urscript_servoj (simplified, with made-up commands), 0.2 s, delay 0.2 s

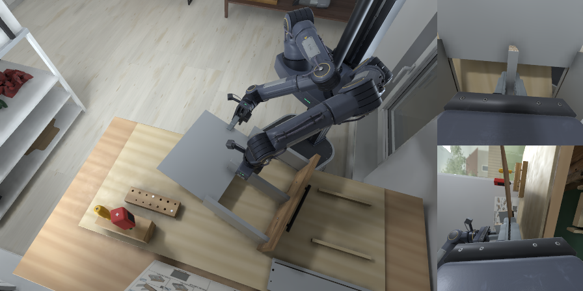R joints -63 108 -62 109 -156 76 133, 581 0 95, 92 40 1, 8 -17 -98, 2. L joints 8 58 16 53 -25 68 -58, 659 201 117, 8 -18 -98, -92 -40 0, 15. Torso joints 560. Base. Camera 947 489 988, -27 -43 -86, -83 56 -2
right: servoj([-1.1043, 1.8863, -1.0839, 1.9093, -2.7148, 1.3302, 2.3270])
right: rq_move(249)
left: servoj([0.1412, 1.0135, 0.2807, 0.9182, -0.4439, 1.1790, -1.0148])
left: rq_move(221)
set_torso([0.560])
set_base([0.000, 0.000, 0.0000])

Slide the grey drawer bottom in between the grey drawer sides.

right: servoj([-1.1767, 1.8859, -1.0161, 1.8966, -2.6432, 1.2941, 2.2640])
right: rq_move(255)
left: servoj([0.1413, 1.0097, 0.2801, 0.9217, -0.4448, 1.1798, -1.0142])
left: rq_move(255)
set_base([0.000, 0.000, -0.0001])
